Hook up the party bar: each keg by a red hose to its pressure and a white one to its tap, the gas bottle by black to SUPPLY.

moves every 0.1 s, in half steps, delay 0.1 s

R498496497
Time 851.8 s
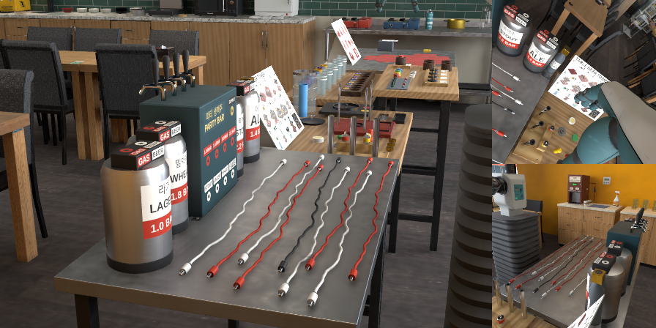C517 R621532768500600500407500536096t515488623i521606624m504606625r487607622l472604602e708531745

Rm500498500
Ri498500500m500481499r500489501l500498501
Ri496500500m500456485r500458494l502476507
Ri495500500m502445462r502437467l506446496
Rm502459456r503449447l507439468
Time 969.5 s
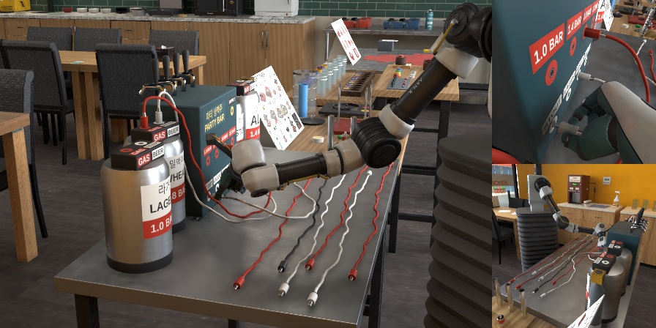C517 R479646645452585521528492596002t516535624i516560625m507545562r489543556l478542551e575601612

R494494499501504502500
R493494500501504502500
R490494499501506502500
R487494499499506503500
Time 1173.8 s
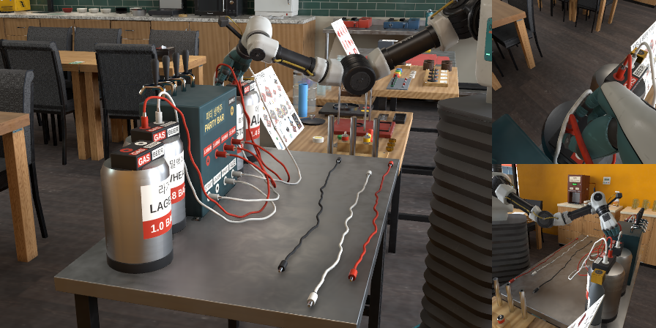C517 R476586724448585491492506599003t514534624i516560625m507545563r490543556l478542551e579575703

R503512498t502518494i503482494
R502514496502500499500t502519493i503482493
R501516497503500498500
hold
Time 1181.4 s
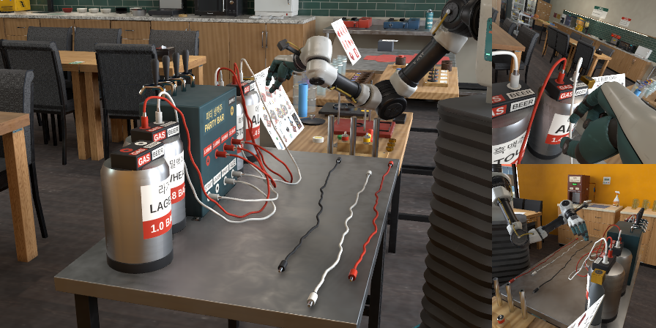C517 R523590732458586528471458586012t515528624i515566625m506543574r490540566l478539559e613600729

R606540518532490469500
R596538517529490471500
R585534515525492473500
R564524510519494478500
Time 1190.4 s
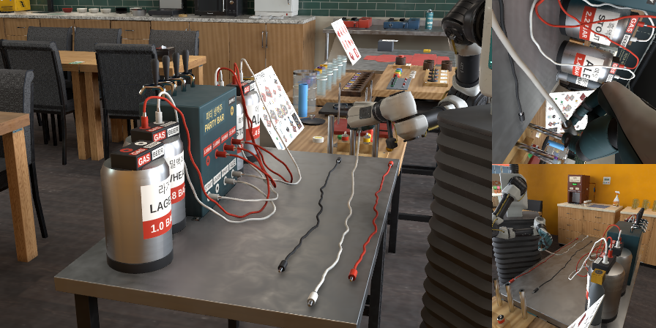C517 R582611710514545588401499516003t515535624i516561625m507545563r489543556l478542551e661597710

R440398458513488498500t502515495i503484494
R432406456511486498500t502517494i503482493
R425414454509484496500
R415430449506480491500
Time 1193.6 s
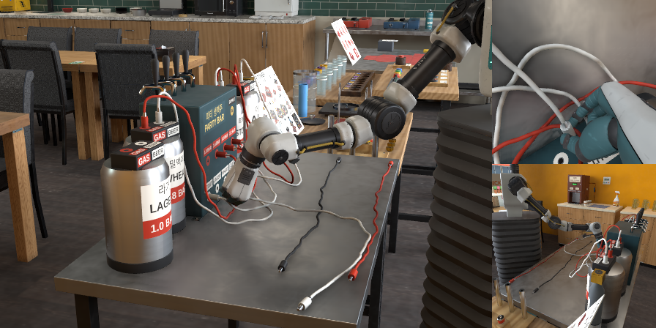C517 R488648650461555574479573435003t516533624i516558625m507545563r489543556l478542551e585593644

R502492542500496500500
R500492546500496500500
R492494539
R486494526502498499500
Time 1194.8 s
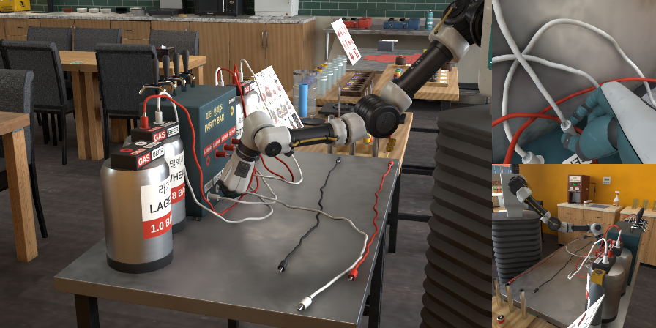C517 R485646659461556573481573434004t516534625i516560626m507546562r489543556l478542551e583593650

R493494504500502500500
R493494504
hold
R497494499t500512496i502489496
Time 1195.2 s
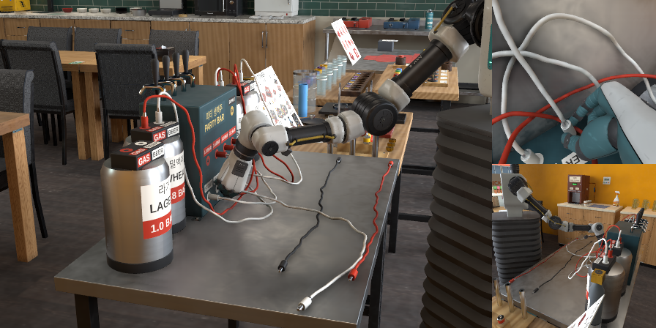C517 R484646660462556573480573434004t516534625i516560626m507546562r489543556l478542551e581592649

Rt500514496i502487496
Rt501516495i503485495
Rt501518494i503484494
R499496503500500500500t501521492i503481492
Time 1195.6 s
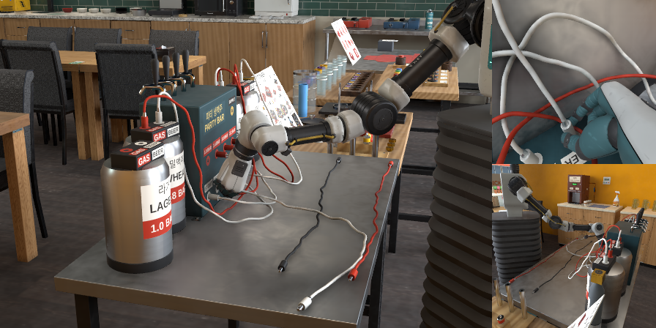C517 R484646660462556573480573434003t516535625i517560626m507546562r489543556l478542551e581591649

R498494504
R494494506499498498500
R492492506
R490490507499498498500
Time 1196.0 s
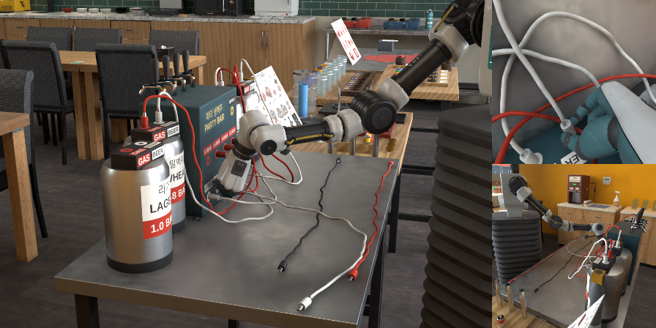C517 R483646660462557573482573434003t517535624i516560625m507546562r489543556l478542551e580590649

R487490506
R486492507500498500500
R488492508
hold
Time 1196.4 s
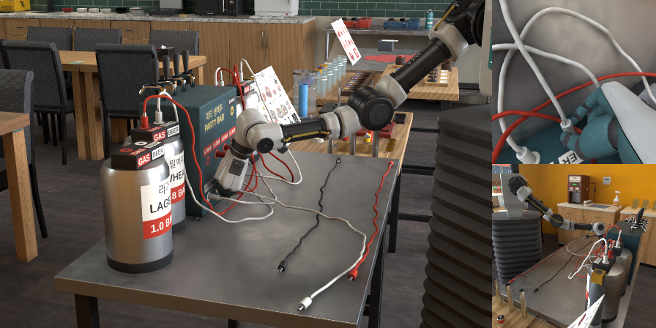C517 R482646660462558572484572433002t518535624i516560625m507546562r489543556l478542551e578588649

R498492504502500503500
R504494502502502503500
R504494502501502504500
hold
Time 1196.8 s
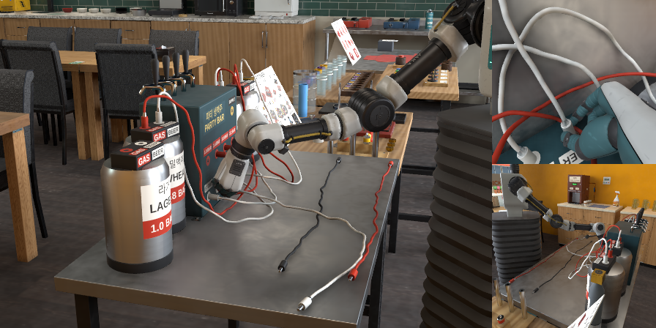C517 R482646660461557573482572434002t517535624i516560625m507546562r489543556l478542551e580590649

hold
R501496502t500519493i503481493m500499501
R502496499t500514495i503486495m500499503r500499502l501499501
R513496498496496508500t499503499i501496499m500499504r501497504l501499503
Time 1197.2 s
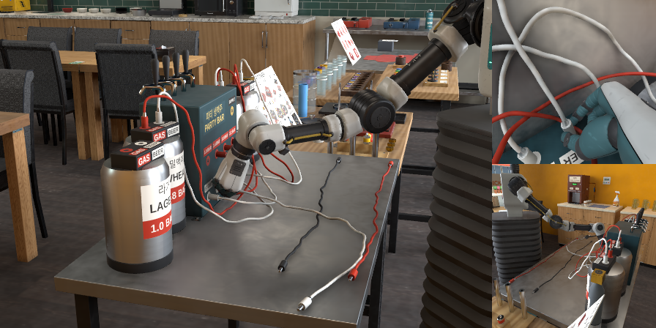C517 R482646660461557573481572434002t517535624i516560625m507545563r489543557l478542551e580590649

R527498497490490517500t499495500i500503500m499499509r501498508l501498507
R537502497486488519500t499495500i499504500m500499506r500499507
R534498497488490518500t500496500i499504500m500500503l500499504
R519498497493494512500i499504500m500500502r500500502l500500502
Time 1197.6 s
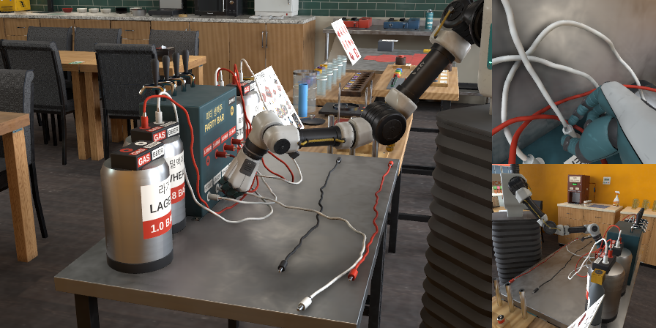C517 R488646659449557564478564426008t515530624i515563625m507544571r490540565l479540558e593602657

hold
Rm500500503r500500501l500500501
hold
R503496501m500500502
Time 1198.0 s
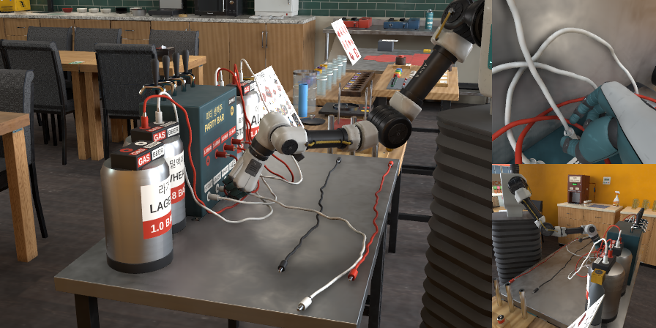C517 R488647659447556564477563425010t515529624i515565625m507544573r490540566l478539559e594603658

Rt500501500i499500501
R504498502
R506502501
R506502501t500505500i501494500
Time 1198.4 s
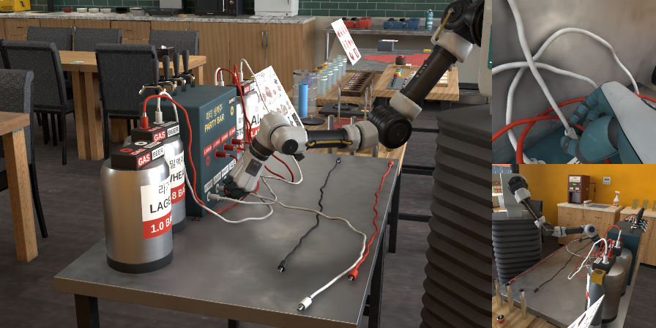C517 R488647659447556564477563425009t515530624i515564626m507543574r490540566l478539559e594603658

Rt500505500i501493500
R503498501t500505500i501493500
Rt500505500i501494500
Rt500505500i501494500
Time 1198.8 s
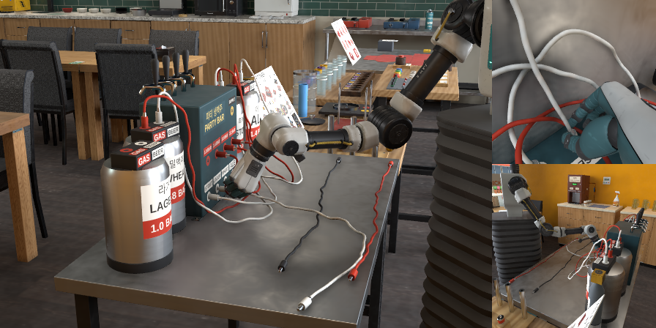C517 R489648659447556563477563425000t515535625i516557626m506543574r490540566l478539559e594603659

Rt500501500i501493499
Rt500505499i501493498
Rt501513496i502486495m500500497r500500498l501500498
Rt501520493i503480492r500500497
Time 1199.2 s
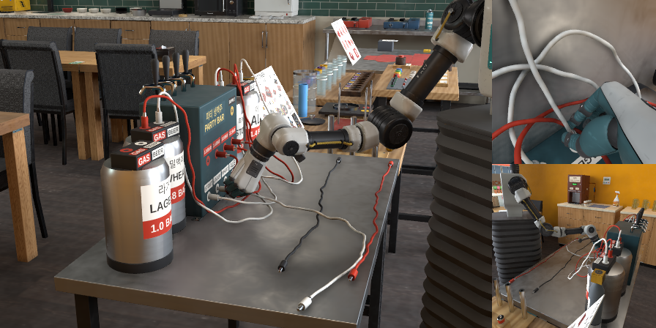C517 R489648659447557563477563425000t515536625i516555626m506544574r490540566l478539559e594603659

Rt502520493i504479492m500500497l501500497
R500494500m500500497r500500497
R499492498m500500497r500500497l501500498
R496488498t502521493m500500497r500500497l500500498
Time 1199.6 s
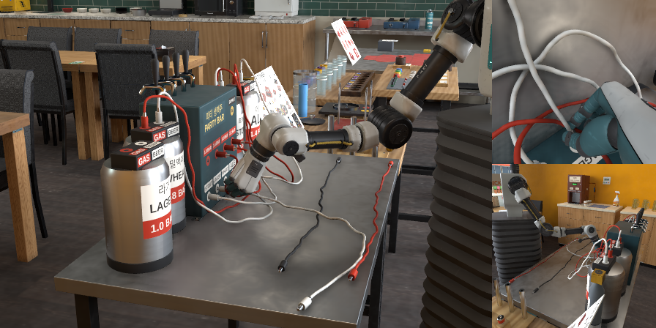C517 R489647659448557564477563425000t515536625i516553626m506544570r490540562l479540556e594603658

Ri504480492m500500497r500500497l500500498
R494492502
R489490505t502521492m500500497r500501497l500501498
R484488506
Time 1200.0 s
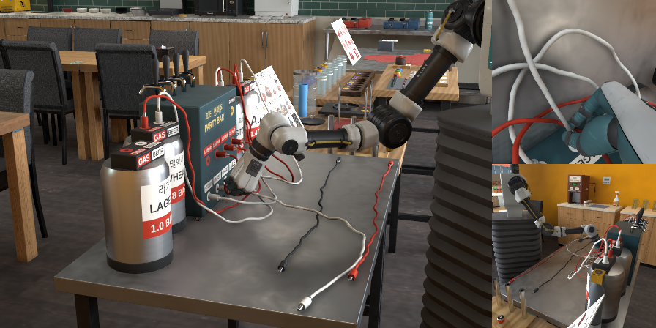C517 R488647660448557564478563425000t515537625i516554626m506544566r490540559l479540554e593602658

R481488508m500500497l500501498
R478488510
R473486511m500501498r500501499l500501499
R473486511
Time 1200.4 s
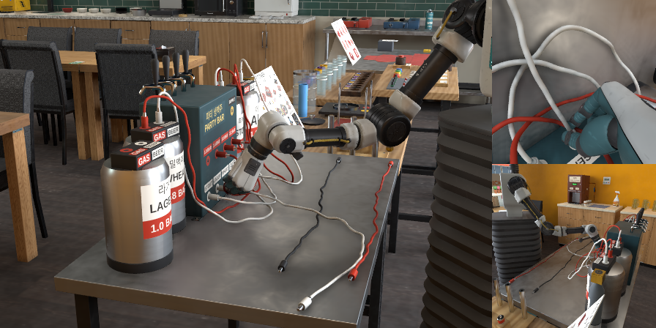C517 R487647660449558564478563425000t516537625i516554626m507544563r490541557l478541552e592601658

hold
Rr499501499
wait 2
R473486506
R470486506
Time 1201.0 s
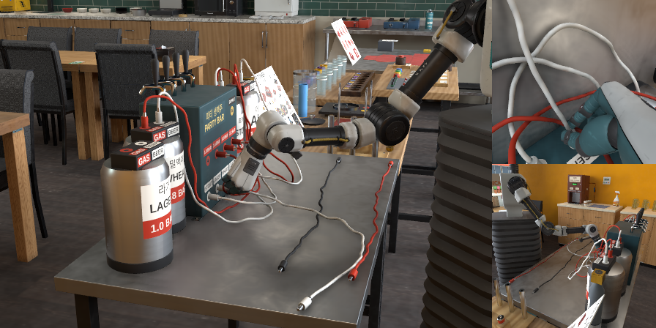C517 R487647660449558563478563425000t518537625i516554626m506545563r490542556l478542551e591601658

R468486507
R475488510
R476486511
R476486511
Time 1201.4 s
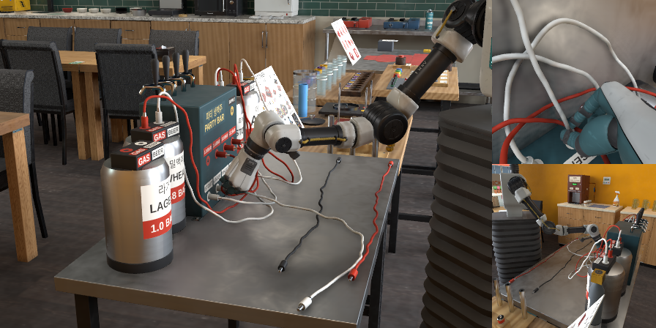C517 R486647660449558563478563425000t519537625i516554626m506545563r490542556l478542551e590600657

hold
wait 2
R484488508
R492490506
R498494504
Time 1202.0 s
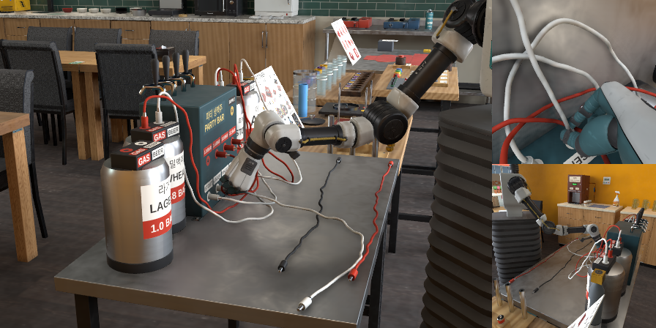C517 R486647660448558563478563425000t519537625i516555626m506545563r490542556l478542551e591600658

R503496501t498520493r500501500
Rt498513495i503485494m500500502r500500502l501499501
Rt497502498i500499498m500498507r500498506l500500503
Rt497493500i499508499m500500508r500498505l501498507
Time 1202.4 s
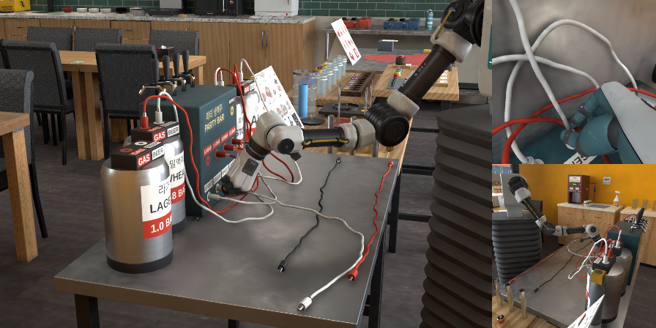C517 R486647660448557563478563425000t518538625i516555627m506544564r490542557l478541552e592601658

Rt497492500i499509499m500500509r500499507
R502494499t497492500i499509499
Rt499497500i499508500r500499503l500500502
Ri499506500r500500502l500500501
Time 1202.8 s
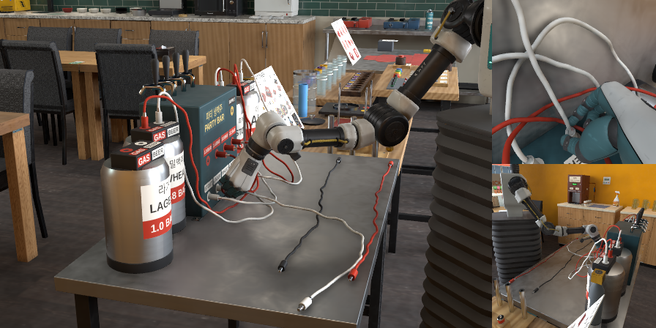C517 R486646660447557564477563425009t515529624i516562624m507544574r490540565l479539559e592601658

R503494498t500499500i499507500
R507482486i499505501
R512466471498502501500i499504501
R514456464489510505500i499501501
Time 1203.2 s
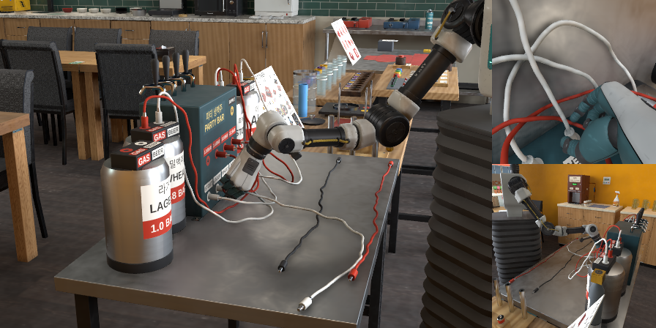C517 R487644658447557563477563425013t515528624i515569625m507544574r490540566l479539559e593602656

R517452464479520512500i500499500
R519452475471528517500i500498500
R520454484465532519500i500497500
R523454494462534518500i500496500
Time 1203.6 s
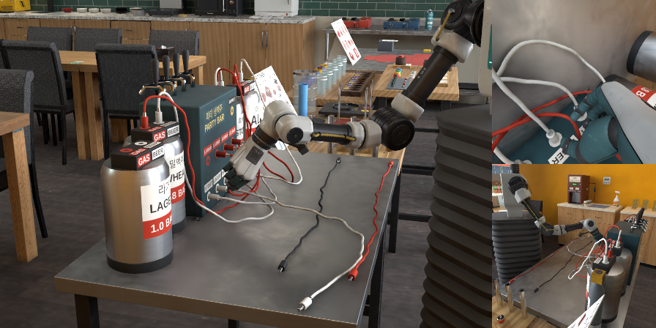C517 R490635651452563561460546421013t515528624i515569626m507544574r490540566l479539559e597605657

R525452498460534520500
R528450498459534518500
R531450499459532518500
R533450502458532516500
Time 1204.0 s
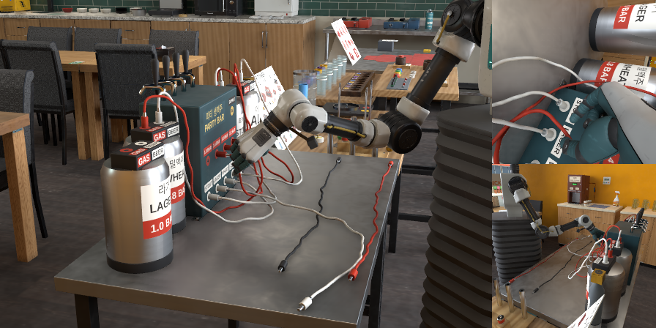C517 R496626650457574552436515425012t515528624i515566626m507544574r490540566l479539559e604609664

R537450504458532516500
R537448504457530515500
R539450505457530515500
R542456505460528512500
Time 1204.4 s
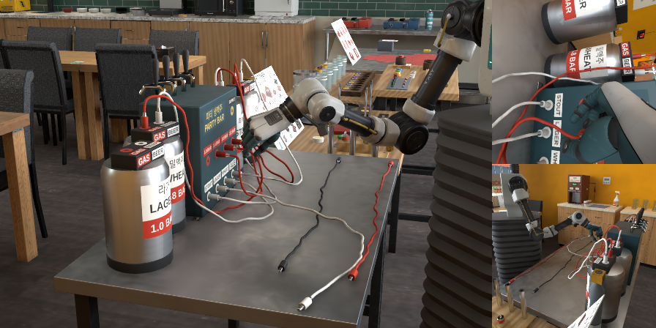C517 R503616651457583536421485441012t515528624i515566626m507544574r490540566l479539559e611611673

R541462504463524510500
R531472503471516507500
R523482502481510503500
R512490499491506501500
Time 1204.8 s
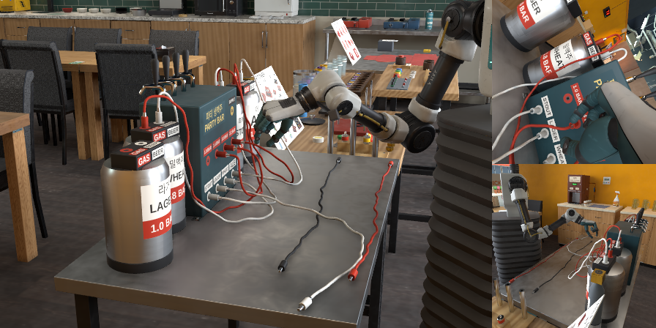C517 R510610651456587522415467460012t515528624i515566626m507544574r490540566l479539559e617611679

hold
hold
R502498499500500500500
hold
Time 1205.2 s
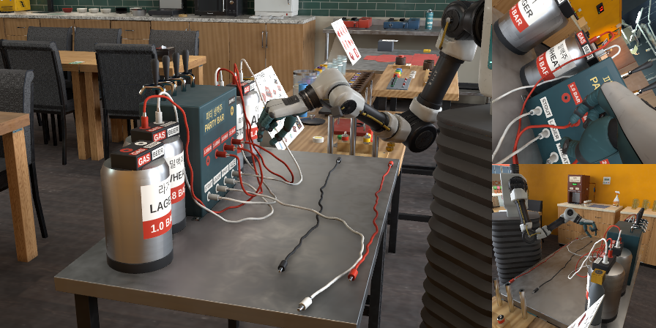C517 R511609651456588520414466462012t515528624i515566626m507544574r490540566l479539559e617611679

hold
hold
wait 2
R504498499
hold
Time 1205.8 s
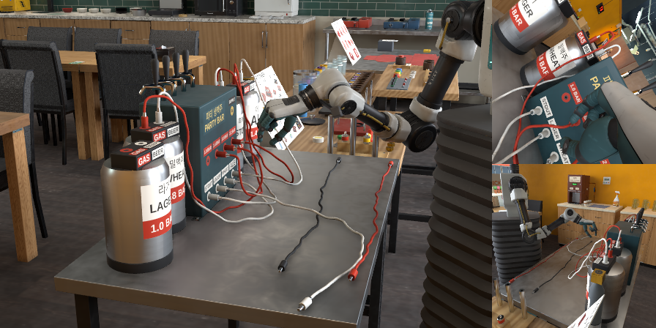C517 R512609651456588520414466462012t515528624i515566626m507544574r490540566l479539559e618611680

hold
hold
B501502500
B504506500
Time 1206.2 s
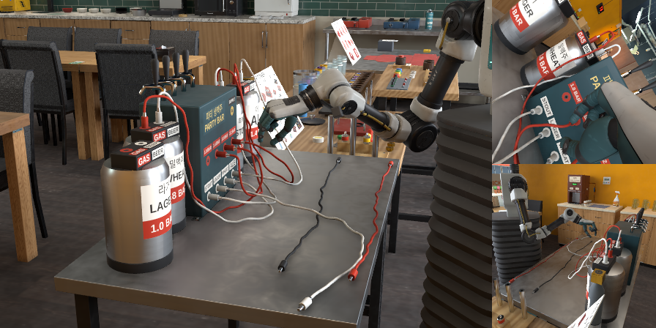C517 R512609651456588520414466462012t515528624i515566626m507544574r490540566l479539559e618611680

B509513500
R500496493 B514521500
B519528500
B523534501
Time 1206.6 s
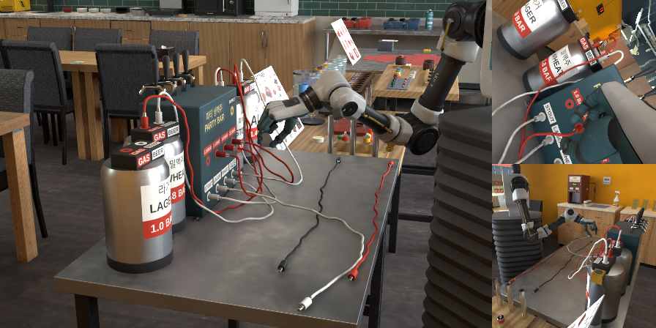C517 R511609642456588520414466462012t515528624i515566626m507544574r490540566l479539559e616612669

B527539501
B531544500
B534548500
B536553501
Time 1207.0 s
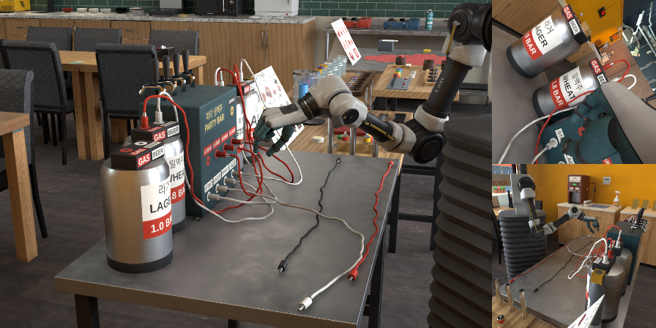C517 R507609619456588520414466462012t515528624i515566626m507544574r490540566l479539559e613611647

B537556501
B539557500
B540557500
B540558501
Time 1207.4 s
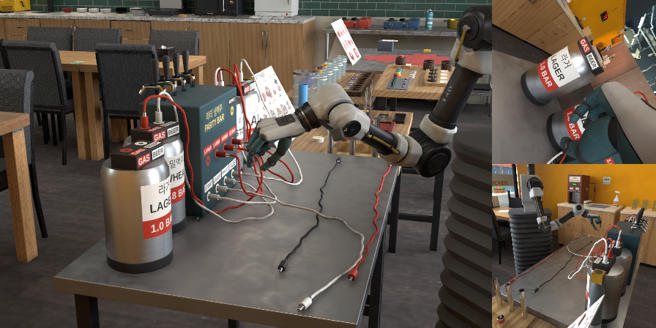C517 R503609589456588520414466462012t515528624i515566626m507544574r490540566l479539559e608611617

B539557501
B538556500
B536553500
B534550501
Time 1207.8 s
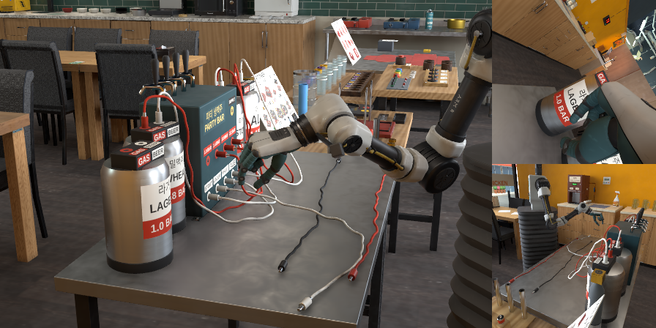C517 R498609559456588520414466462012t515528624i515566626m507544574r490540566l479539559e604611588

B532546501
B528541500
B524536500
B521531500
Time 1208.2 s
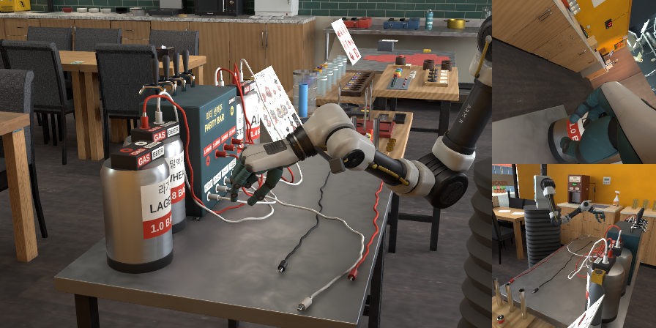C517 R495610537456588520414466462012t515528624i515566626m507544574r490540566l479539559e601611567

B516524500
B511516500
B507510500
hold
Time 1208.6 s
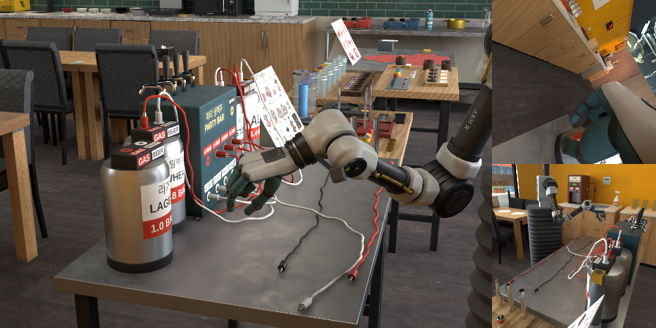C517 R493609527456588520414466462012t515528624i515566626m507544574r490540566l479539559e599611557

hold
hold
hold
hold
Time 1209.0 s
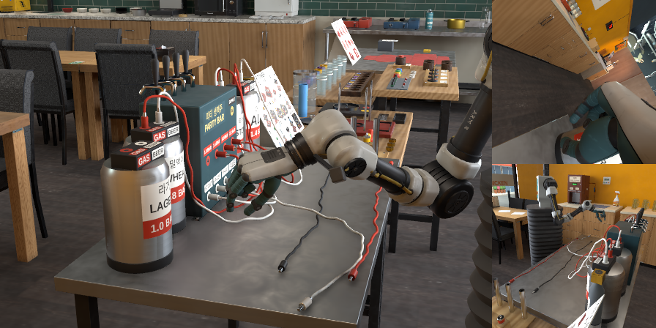C517 R493609528456588520414466462012t515528624i515566626m507544574r490540566l479539559e599611557

hold
hold
hold
hold
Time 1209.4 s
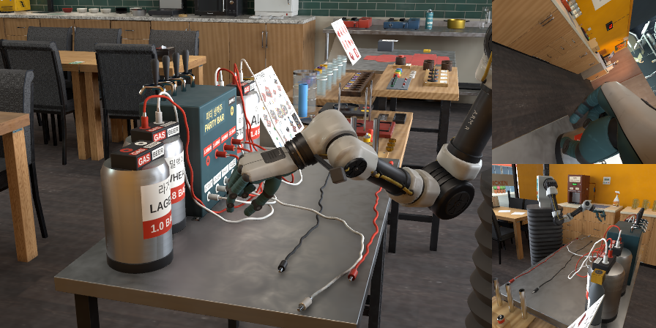C517 R493609527456588520414466462012t515528624i515566626m507544574r490540566l479539559e599611556

R513508501493504500500
R526520502482510498500
R541534506471516496500
R554546509462522494500
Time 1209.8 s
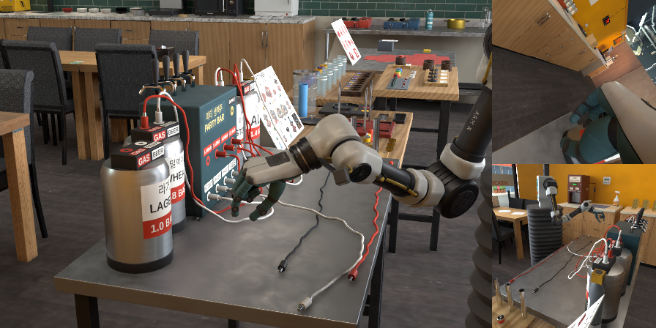C517 R498614528459590512411463472012t515528624i515566626m507544574r490540566l479539559e605612561

R563554511457526493500
R564556510454526492500
R563554508453524491500
R564554510453524488500
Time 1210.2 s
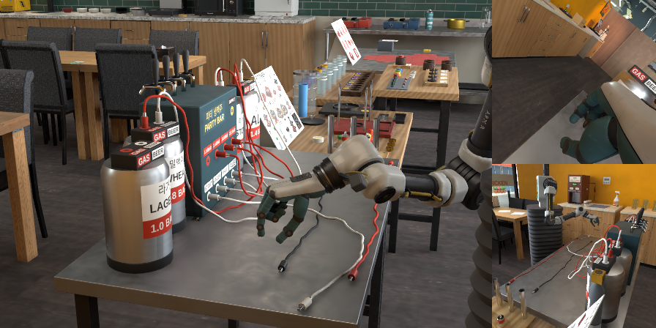C517 R512626529464593488407464501012t515528624i515566626m507544574r490540566l479539559e621610570

R562556509455526487500
R559556509454526485500
R554554509454524485500
R550552510454524485500
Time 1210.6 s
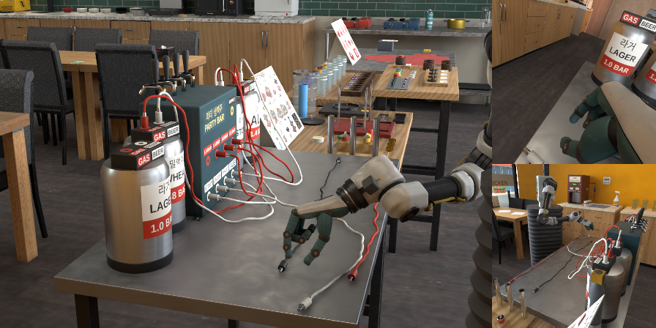C517 R525638531469588463407479529012t515528624i515566626m507544574r490540566l479539559e635605578

R537548509458524487500
R523542506463522489500
R511528502473516492500
R506518501481510493500
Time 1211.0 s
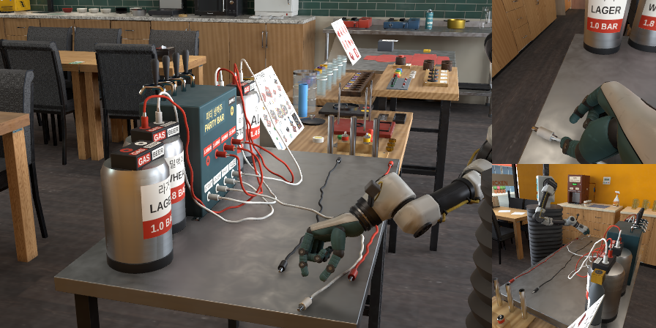C517 R531647532469577445411497546012t515528624i515566626m507544574r490540566l479539559e641602580

R500508500491506497500
R499500498497502499500
hold
hold
hold
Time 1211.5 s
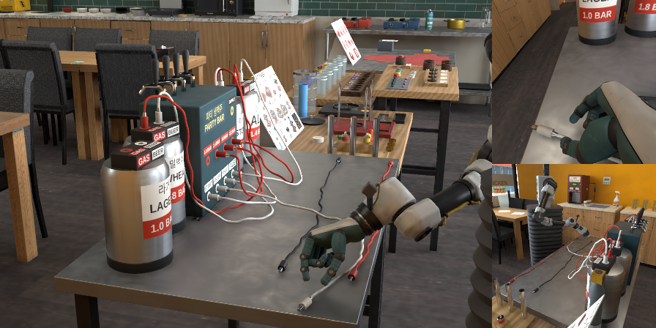C517 R531648532468575442412500548012t515528624i515566626m507544574r490540566l479539559e641602580

hold
R498498497
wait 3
R490500482500502500500
R482504466500506500500
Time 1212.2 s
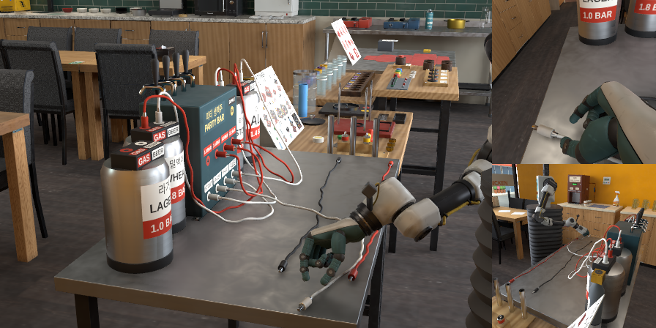C517 R531648532468575443412500548012t515528624i515566626m507544574r490540566l479539559e641604578

R478512457502508499500
R478520457502508499500
R486522468500506500500
R492520481
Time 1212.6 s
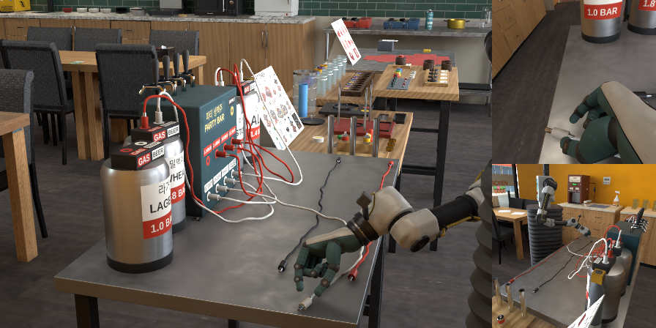C517 R526652524465576445415500553012t515528624i515566626m507544574r490540566l479539559e640611562

R497518492
R498514497
hold
R502502499
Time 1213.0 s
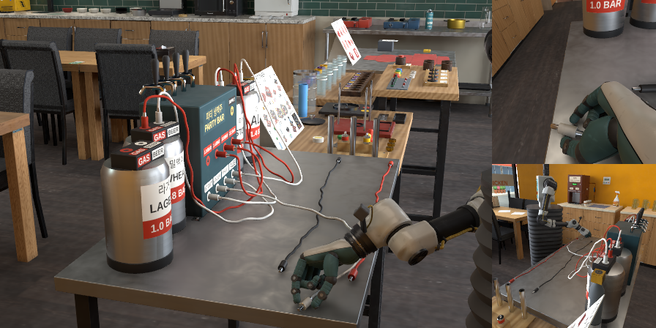C517 R525655522465575444416500554012t515528624i515566625m507544574r490540566l479539559e639612560

Rt500504500i501495500
hold
Rt500504500i501494500
Rt499505500i500494500
